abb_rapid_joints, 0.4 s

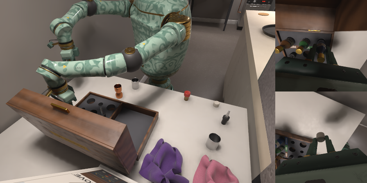R joints 112 -2 -108 57 -100 99 -134, 567 16 156, 1 -1 -100, -36 -93 1, 27. L joints 91 23 -79 46 115 -110 86, 650 251 88, 0 -1 -100, 47 -88 1, 31. Torso joints 303. Base. Camera 577 824 584, -32 -70 -64, -89 46 -5
T_ROB_R: MoveAbsJ [111.7,-2.2,-108.4,56.8,-99.6,98.6,-133.7], vmax, fine, tool0;
T_ROB_R: g_MoveTo 26.8;
T_ROB_L: MoveAbsJ [90.9,22.5,-78.9,45.5,115.2,-110.1,86.0], vmax, fine, tool0;
T_ROB_L: g_MoveTo 30.8;
Set_torso [303.3];
Set_base [0.0,0.0,0.0];

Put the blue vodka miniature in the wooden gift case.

T_ROB_R: MoveAbsJ [111.8,-2.1,-108.4,56.9,-99.6,98.6,-133.7], vmax, fine, tool0;
T_ROB_R: g_MoveTo 22.2;
T_ROB_L: MoveAbsJ [90.2,22.6,-78.9,45.8,114.4,-109.2,85.7], vmax, fine, tool0;
T_ROB_L: g_MoveTo 25.9;
